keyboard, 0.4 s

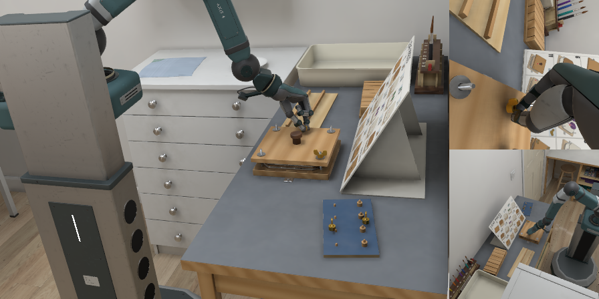R 146 638 1392, 28 87 -40, 82 -1 57, 0, tips 16 40 124, 17 53 125, 6 45 63. Base. Camera 711, -5 44 90, 99 12 0

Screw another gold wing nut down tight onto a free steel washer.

> f4
